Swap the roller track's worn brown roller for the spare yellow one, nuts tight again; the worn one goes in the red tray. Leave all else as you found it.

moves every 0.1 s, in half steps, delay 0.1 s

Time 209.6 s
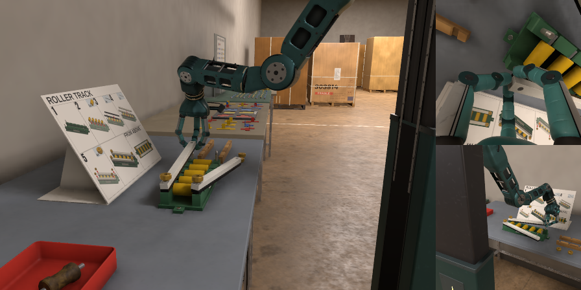C513 R480564524495599491486491401009t500497643i515508651m484509651e541505485

R502502504
R502502504498502502500
R504504504496502502500
R502506504
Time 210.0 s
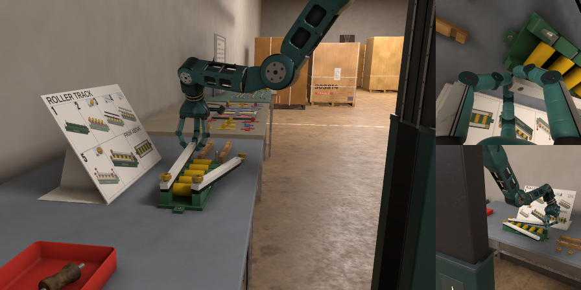C513 R481565524495599490486489402009t500497643i515508651m484509651e541505486

R500506504498498500500
R498502504
hold
Rt500500501
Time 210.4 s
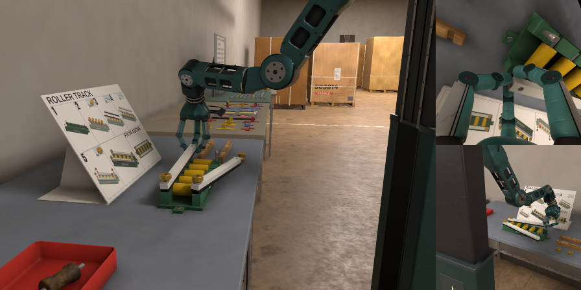C513 R481567524495599488487487402009t500497643i515508651m484509651e541505487

hold
R500498504498500500500
R500506504496500500500t500501499
R500516504492502498500
R500520506492502500500
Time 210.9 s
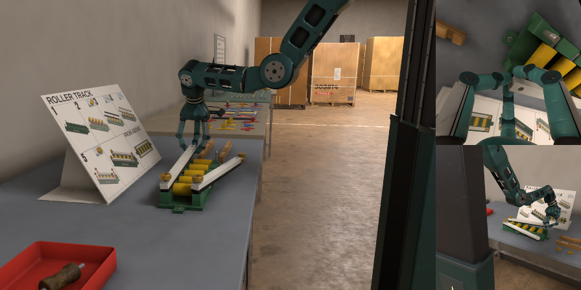C513 R481568524495599486487486402009t500497644i515508651m484509651e541504487

R500518504492500502500
R500514504494500502500
R500510504496500500500
R500506502498500500500
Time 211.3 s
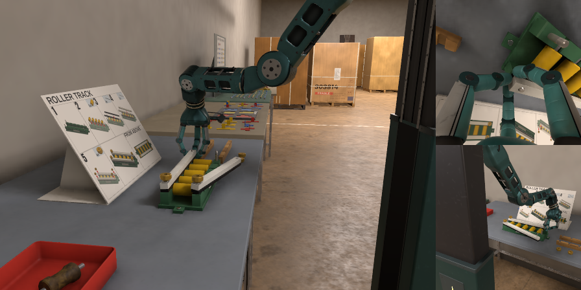C513 R481572525495598481486480403008t500497643i515508651m484509651e539503489

hold
hold
Ri481489488m518490489
Ri493496497m507496497
R500498502t500499500i501500500m499500500
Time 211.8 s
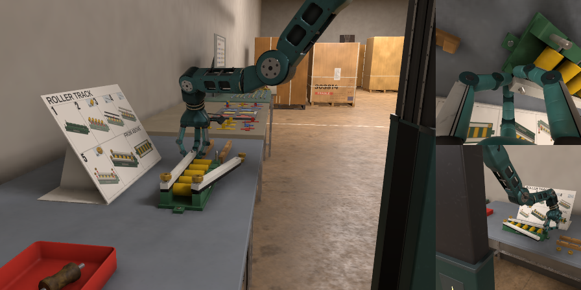C513 R481573525495598480486479403008t500497643i515509651m484509651e539503490

Rt500498500
Rt500497500i501500499m499501499
Rt500497500i501501499m499501499
Rt500491503i504503500m495503500
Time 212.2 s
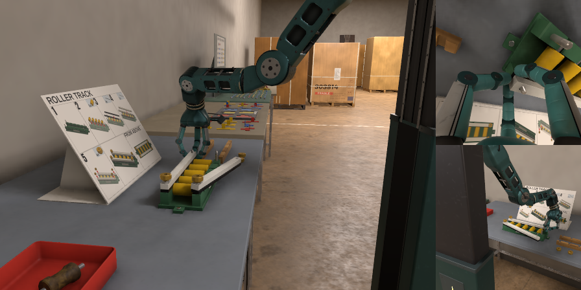C513 R481572525495598480486479403013t500496643i517510652m482510651e539503490

Rt500484506i509505500m491505501
Rt500483507i507504501m493504502
Rt500486505m497502501
Rt500492503
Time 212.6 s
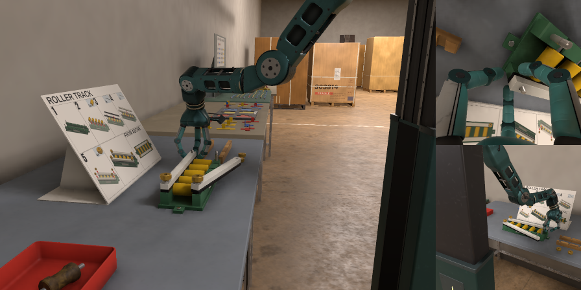C513 R481572525495598480486479403034t500480649i524514652m475514652e539503490

Rt500495502
R500498500
R500490500
R502480500t500499500
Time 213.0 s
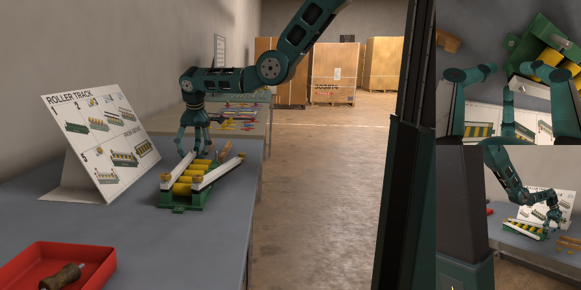C513 R481572525495598480486479403041t500472652i525514652m475515652e539503490

R508470504500496500500
R513466513502494500500
R529472527506492500500
R546482542508488500500
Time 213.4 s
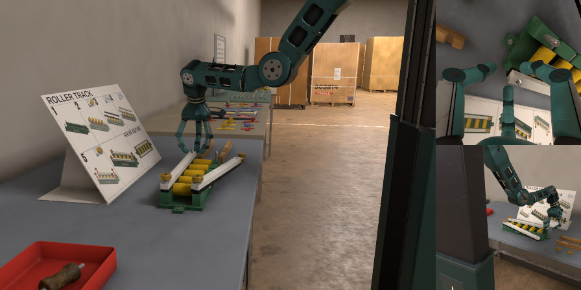C513 R482567526496598480488480403041t500471652i525514652m475515652e541504489

R560490555508484500500
R569496561508482500500
R573500565510482500500
R575500567512482501500
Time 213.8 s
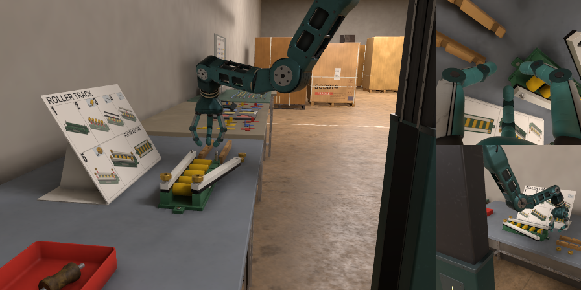C513 R494564537497599486499486401041t500471652i525514652m475515652e550508490

R573500567512482501500
R571502565510482498500
R568508559510484498500
R560512553508486498500
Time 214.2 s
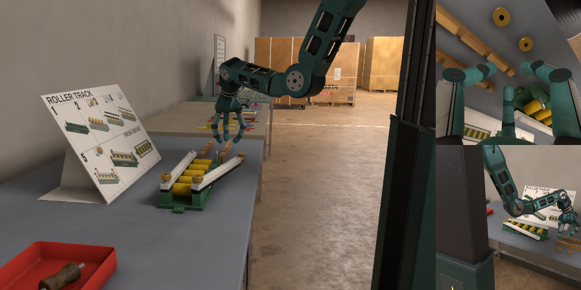C513 R510564552498600493513493401041t500471652i525514652m475515652e559511491

R546520542508488498500
R533526531506490498500
R521528517504492498500
R510524508504494500500
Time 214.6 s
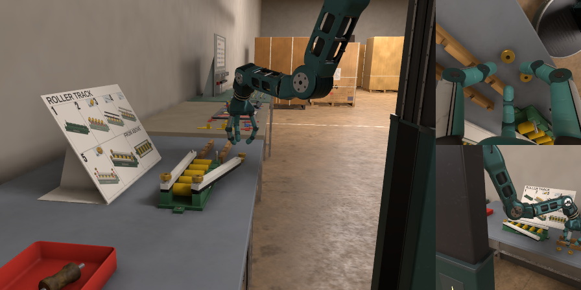C513 R521568561500600498522498402041t500471652i525514652m475515652e564512492

R504516502
hold
R500500500
hold
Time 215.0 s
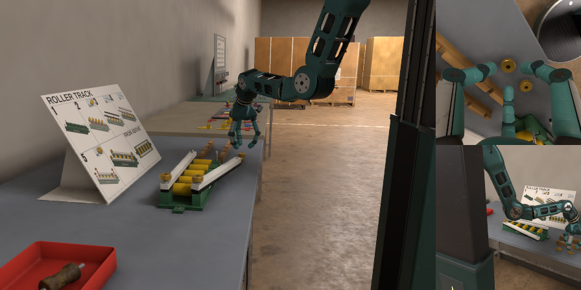C513 R522572563500600500524500403041t500471652i525514652m475515652e565512492

R500500500
R500510500
R500522500
R500530500
R500534500
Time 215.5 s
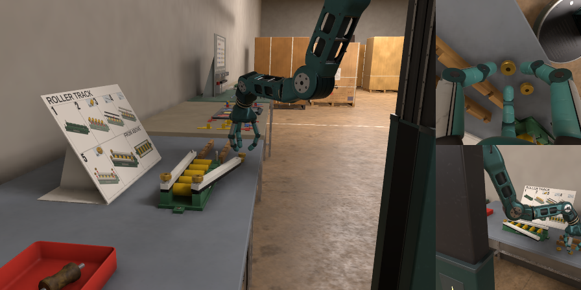C513 R522575563500600500524500403041t500471652i525514652m475515652e565512492

R500530500
R500522500
R500510500
R500502500
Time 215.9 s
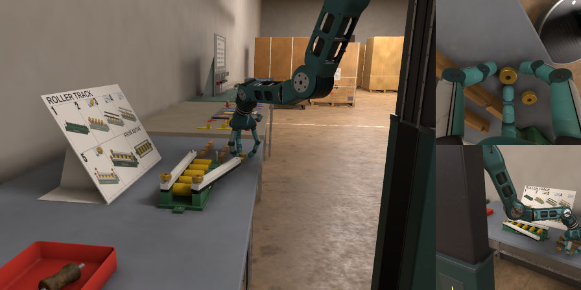C513 R522581563500600500524500403041t500471652i525514652m475515652e564512493

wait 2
Rt500505500i496498500m504497500
Rt500511500i491495500m509495500
Rt500506500i495497500m505497500
Rt500504499i493496498m506496498
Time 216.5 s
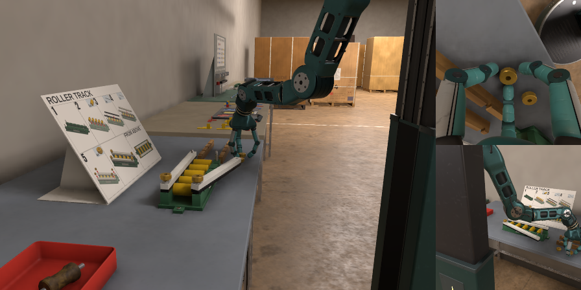C513 R522581563500600500524500403033t500476652i522513652m478513652e564512493

Rt500510496i487492494m513492494
Rt500516493i480489489m520489489
R500494500t500515493
R500482500
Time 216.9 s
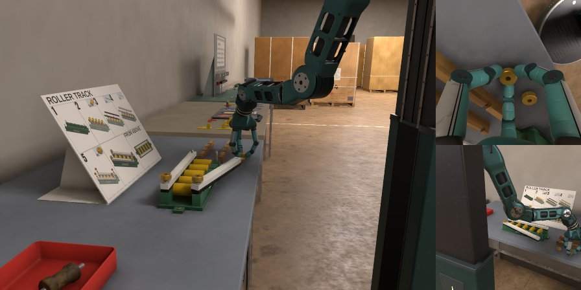C513 R522581563500600500524500403021t500481651i516509651m483510651e564512493

R498468500500496500500
R498454498500492500500m519489489
R492444492500488500500
R483436481500484500500
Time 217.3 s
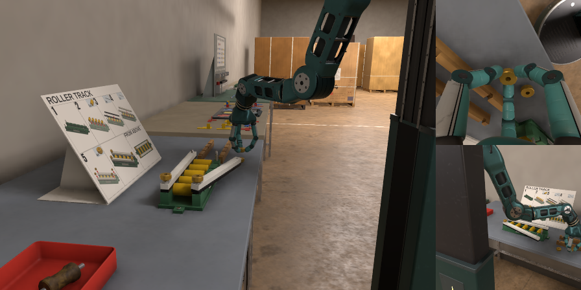C513 R522574563500600500527500404021t500482651i516509651m483510651e565512492

R465440464500480500500
R448452446500476500500
R435468433498472500500
R429484427498472500500
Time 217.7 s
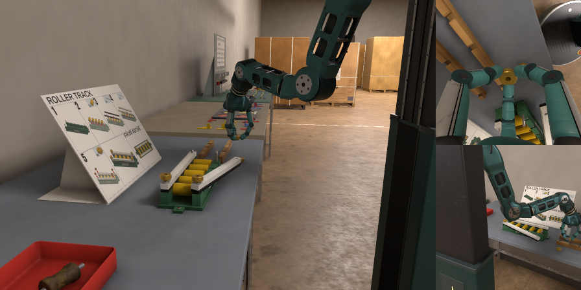C513 R515562555500600501541501409021t500482651i516509651m483510651e564513489

R427496427500472500500
R427500425500474500500
R431500427498474500500
R433500431498474500500
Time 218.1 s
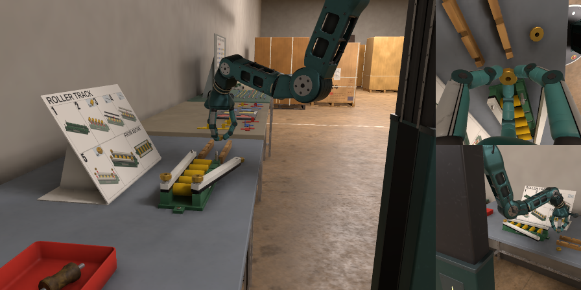C513 R499560539500600501559501419021t500482651i516509651m483510651e561513484

R437500437498476500500
R446498446500480502500
R458500456500484502500
R467502465498488500500
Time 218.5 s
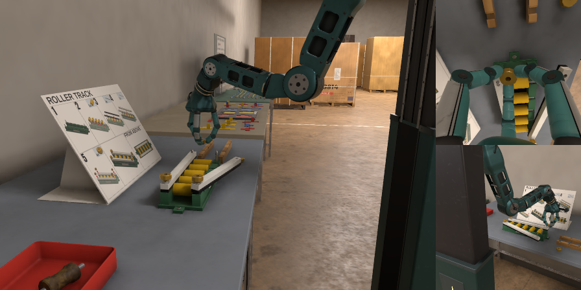C513 R486560526500600501572500431021t500482651i516509651m483510651e556512482

R475504475498490500500
R485508483500492502500
R492510492
hold
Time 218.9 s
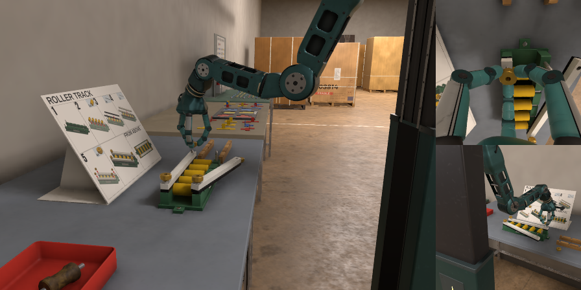C513 R480561520500600500577500437021t500482651i516509651m483510651e553512481

hold
R500498500i482491490
Ri482491490
R500500500i482491490
R500504502i482491490
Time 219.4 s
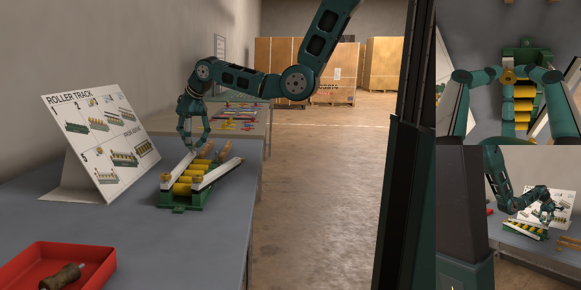C513 R480562520500600500578500437021t500482651i516509651m483510651e553512481

R500506504i482491490
R500506502i482492490
R500508500i482492490
R502508500i482492490
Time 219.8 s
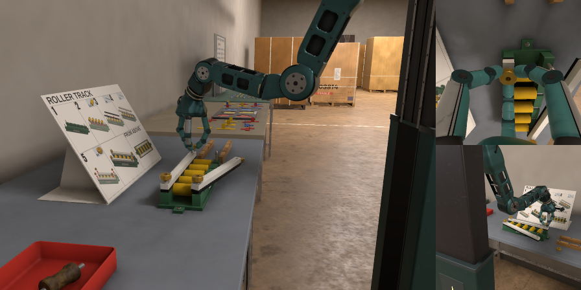C513 R480563520500600500578500437021t500482651i516509651m483510651e553512481

R502506500500524500500i482492490
R500502498500566500500i482492490
R500500498500596500500i482492491
R500500500500608500500i482492491
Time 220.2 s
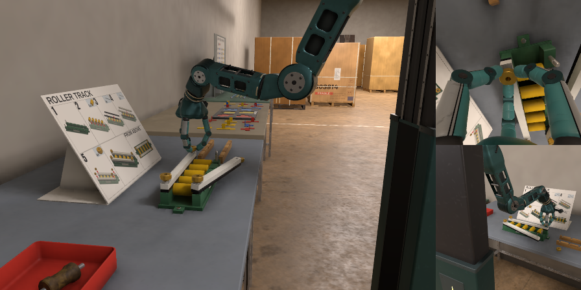C513 R480564520500600500554500416021t500482651i516509651m483510651e552511480

R498500500500614498500i482492491
R498500500500614498500i482492490
R498500500500612500500i482492490
R498498500500612500500i482492490
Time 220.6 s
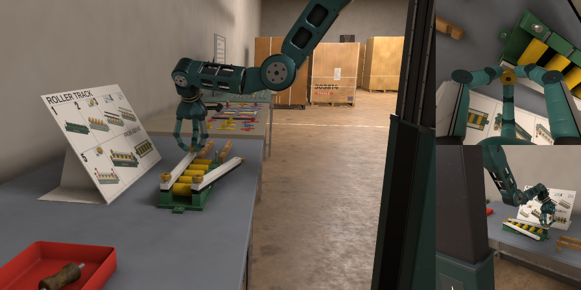C513 R480564520500600500475500403020t500482651i516509651m483510651e540505482

R498498500500614500500i482492490
R498498500500614500500i482492490
R498498500498612500500i482492490
R498498500498612502500i482492490
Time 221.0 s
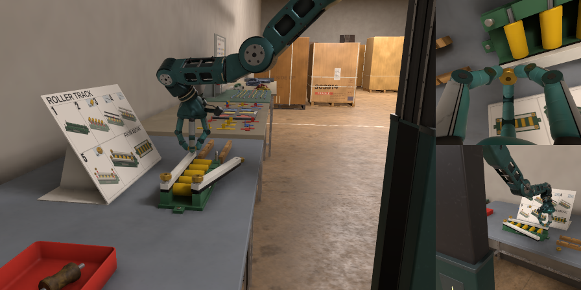C513 R480564519499600501411500453021t500482651i516509651m483510651e527494487

R498498502498614502500i482492490
R498498502498614502500i482492490
R500498502498616502500i482492490
R500498502496614502500i482492490
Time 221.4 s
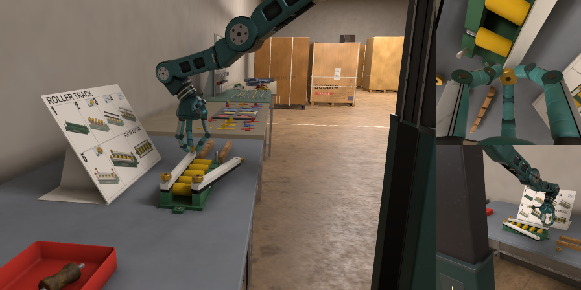C513 R480564519500600502406499534021t500482651i516509651m483510651e519481497

R500498502496614502500i481492490
R500498502498614502500i481492490
R500498502498614504500i481493490
R502498502498614504500i481492490
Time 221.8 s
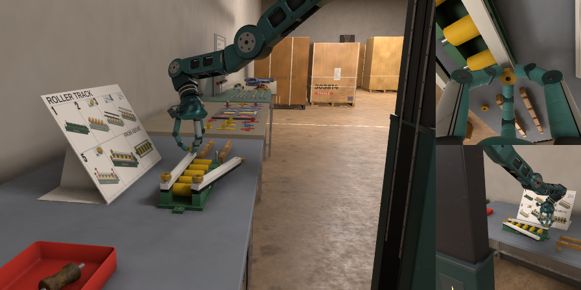C513 R480564519501600501462499593021t500482651i516509651m483510651e525486502

R502498502498614502500i481493490
R502498500500614502500i481493490
R502498500500616504500i481493490m519490489
R502498500500616504500i481493490
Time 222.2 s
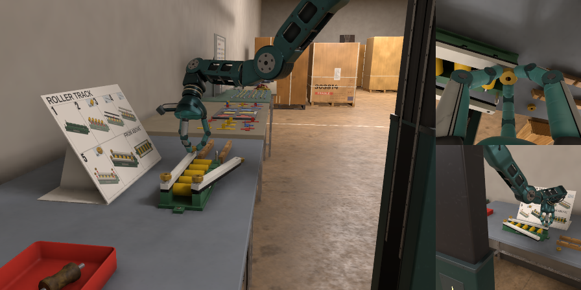C513 R480564520502600501543498590021t500482651i516509651m483510651e539499498

R502498500500614504500i481493490
R502498498500614502500i481493490
R502498498502614502500i481493490
R502498498502614502500i481493490m519490489
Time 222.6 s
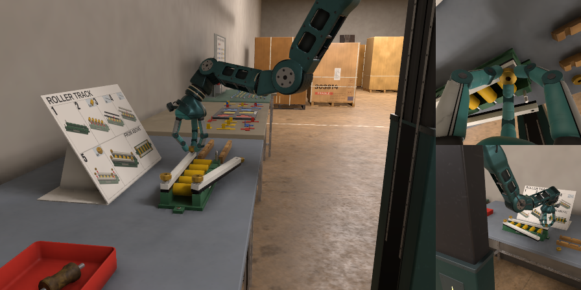C513 R480564520502600500596498527021t500481651i516509651m484510651e550508489

R502496498502592504500i481493490m519490489
R500494498502548504500i481493490m519490489
R500492498502514502500i481493490m519490489
Ri481493490m519490489
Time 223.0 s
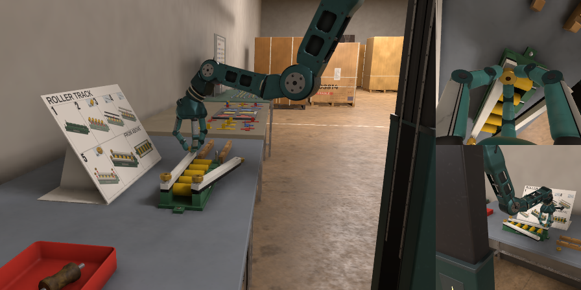C513 R480564520501600500597499475021t500481651i516509651m483510651e554512483

R500492498i481493490m519490489
Ri481493490
Ri481493490m519490489
R500492498500498502500t500507497i489496495m511494495
R500494498500494502500t500501500i499500500m501499500
R500494498500488502500t500499500i501500500m499500500
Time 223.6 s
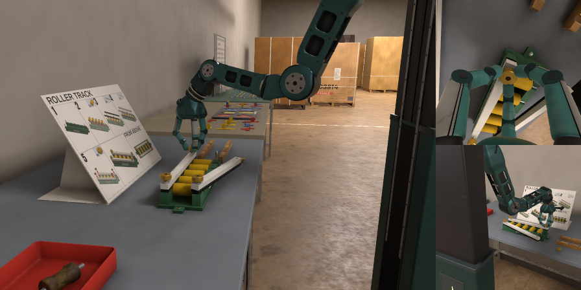C513 R480564520501600500597499475021t500481651i516509651m483510651e554512483

R500496498500480500500t500499500i501501500m499501500
R500498498500458500500t500499499i501501499m498501499
R500502500500424500500t500498499i502501499
R500502500500400500500t500497499i503502499m497502500
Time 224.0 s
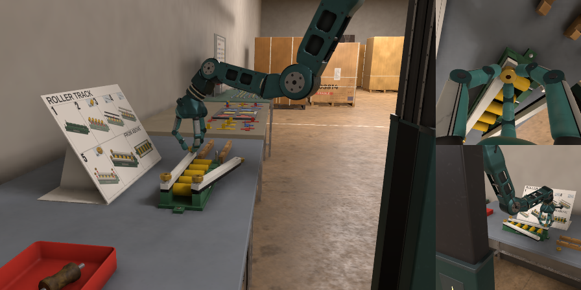C513 R480564520500600500600500493026t500478652i518511652m482511652e554511484

R500500502498392500500t500497500
R500500502498390500500t500497501i503502501m497501501
R498502502498390500500
R498502502500390500500t500498501i502501501m498501501
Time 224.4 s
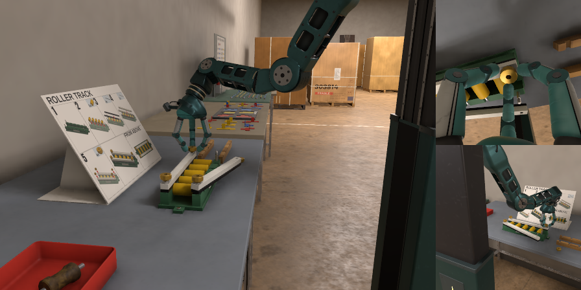C513 R480564519500600501576499565033t500475652i521512651m479512652e547506492

R498500500500390500500
R498498500498392500500
R500498500498392498500m499501500
R500498500500390498500
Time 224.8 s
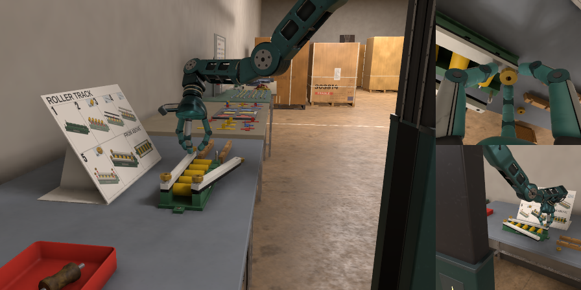C513 R480564520500600500505500600036t500473652i523513652m477513652e535496500

R498498500500390500500
R498498498500390500500
R500498498500390500500
R500500498500390500500
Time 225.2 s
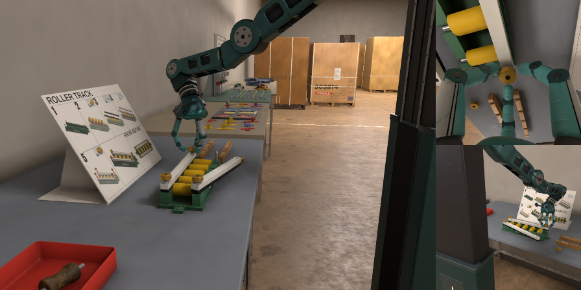C513 R480564520499600500431500572037t500473653i523513652m476514652e521481502

R500500498502390500500
R500500498502390498500
R500502498502392500500
R498500498502390500500
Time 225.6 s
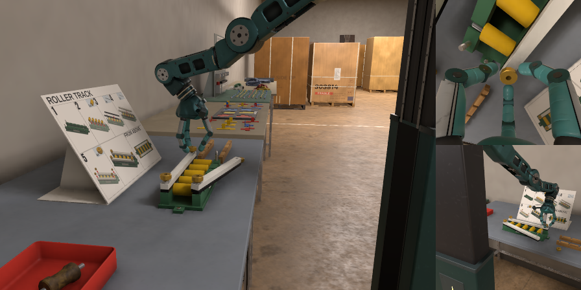C513 R480564520500600500400500499037t500473653i523513652m476514652e519483495

R502502498502390500500
R502502500500390500500
R502502500500390500500
R500500498502390500500
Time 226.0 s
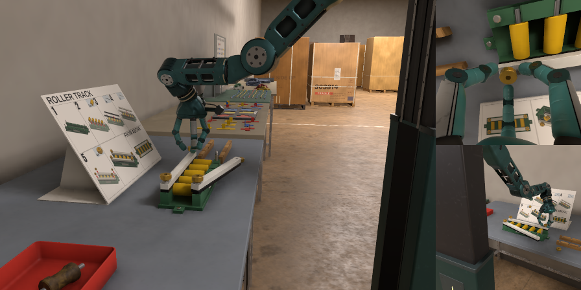C513 R480564520500600499432500427037t500473653i523513652m476514652e530497486

R502500498502390502500
R502500498500390502500
R502500500500390500500
R502502500500390500500
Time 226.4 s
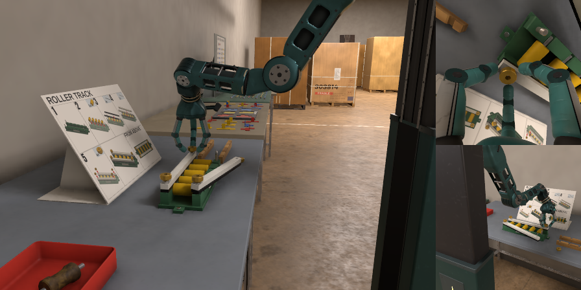C513 R480564519500600500507500400037t500473653i523513652m476514652e543507481

R500502500500392502500
R500500502500412502500
R500500502500454502500
hold
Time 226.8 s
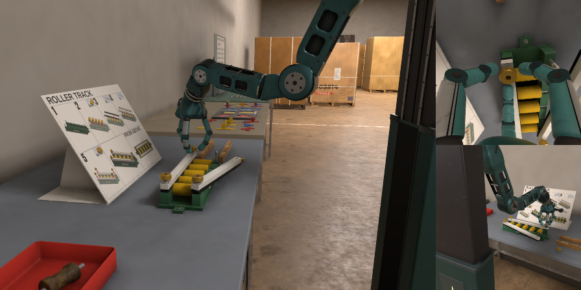C513 R480564520500600501574500433037t500473653i523513652m476514652e553511481

hold
hold
R500500500500500500500t500505500i496498500m504498500
hold
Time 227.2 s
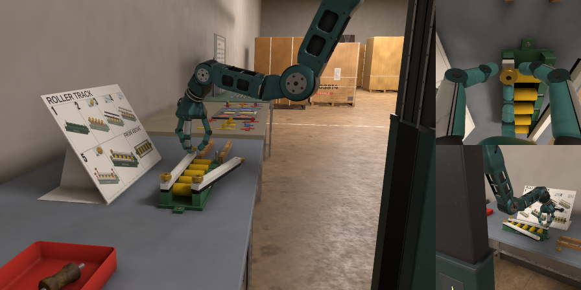C513 R480564520500600500578500437037t500473653i523513652m476514652e553512481

Rt500505500i496498500m504498500
Rt500504500i496498500m504497500
Rt500504498i496498498m505497498
Rt500509496i489494495m512493495
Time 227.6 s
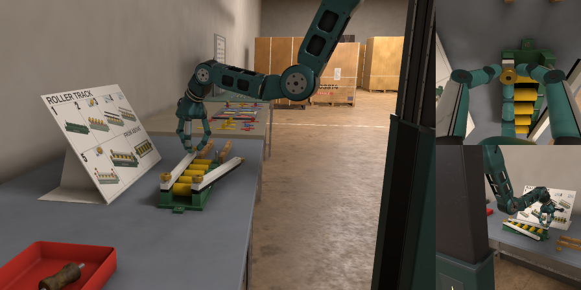C513 R480564520500600500578500437025t500480653i518511652m481511653e553512481

R500500500500520500500t500511495i487492493m513492493
R502498498500564500500t500512495i486492493m515491492
R502498498500600500500i485492493
R500500498500612500500t500510496i488493494m512493494
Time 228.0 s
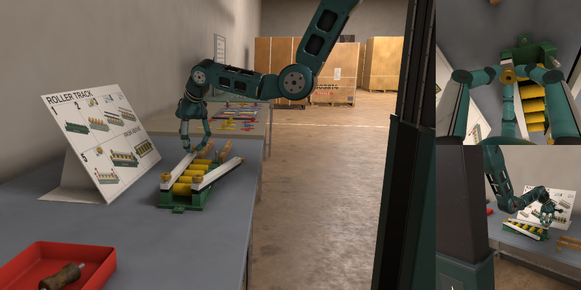C513 R480564520500600500555500417021t500481652i516509651m483510652e552511480

R500498498500612500500t500511495i487492493m514492493
R500498498500614498500t500512495i485491492m515492492
R500498498500614498500t500512494
R500498498500614498500i486492492m514492492
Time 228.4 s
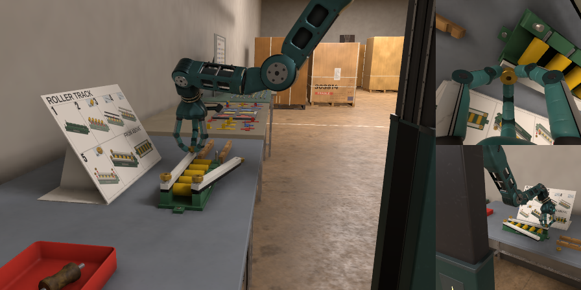C513 R480564520499600500475500403021t500481652i517510651m483510652e540505481

R500498498500612500500t500511495i486492493
R500498498498612500500
R500498498498614500500
R500498498498614500500
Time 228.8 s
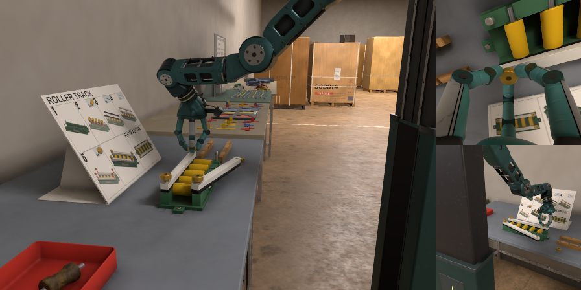C513 R480564520499600501411499454021t500481652i517510651m483510651e527494488

R500498498498612502500
R500498500498612502500
R498498500498612502500
R498498500498612500500
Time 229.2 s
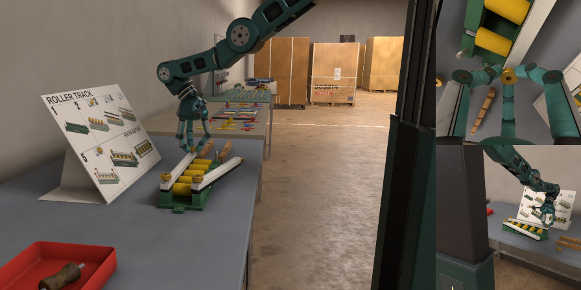C513 R480564520499600501406499535021t500481652i517510651m483510652e519482497

R498498500498614500500
R498498500498614500500
R498498500498612502500i487492493m513492493
R500498500500612502500
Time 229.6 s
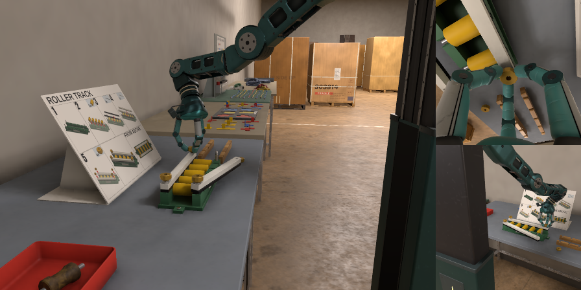C513 R480564520500600501463499593021t500481652i516510651m483510652e526486502

R500498500500612500500
R500500502500612500500i487492493
R500500502500614502500t500510495i487492493m513492493
R500498500500612502500i488492493m513492493
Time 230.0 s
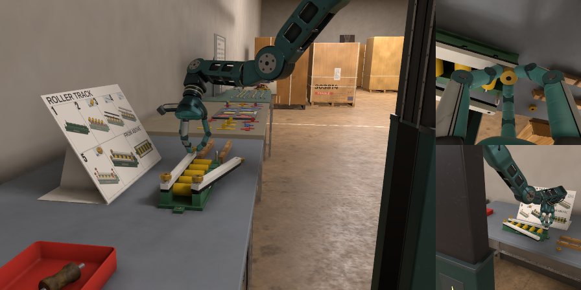C513 R480565520501600501544499590021t500481652i516510651m483510652e539500498

R500498500500612502500i488492493
R500500500500612500500t500511495i487491493
R502500500500612500500
R502498500502614500500i486491492m514492492
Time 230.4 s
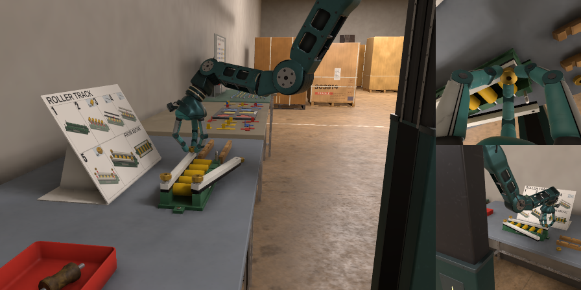C513 R480565520501600500596499527021t500481652i517510651m483510652e550509489

R500498500502592502500
R500498500502548502500
Rt500509496i489492494m511493494
Rt500507497i491494495m509495495
